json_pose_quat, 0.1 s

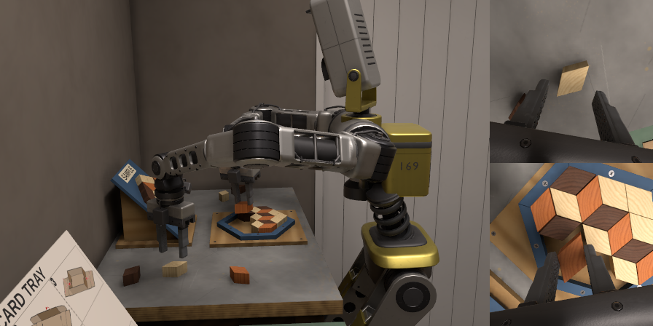R 361 -119 89, -9 -19 -98, -91 41 0, 32. L 507 206 66, 0 0 -100, -87 49 0, 54. Base. Camera 240 1313 538, 8 -97 -23, -100 -8 -2
{"right": {"position": [0.361, -0.119, 0.089], "rotation": [0.090, 0.540, -0.835, 0.056], "gripper": 0.032}, "left": {"position": [0.507, 0.206, 0.066], "rotation": [0.001, 0.506, -0.863, 0.002], "gripper": 0.054}, "base": [0.000, 0.000, 0.000]}

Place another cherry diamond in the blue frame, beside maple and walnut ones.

{"right": {"position": [0.361, -0.120, 0.079], "rotation": [0.084, 0.544, -0.833, 0.056], "gripper": 0.029}, "left": {"position": [0.506, 0.205, 0.059], "rotation": [0.000, 0.504, -0.864, 0.000]}}
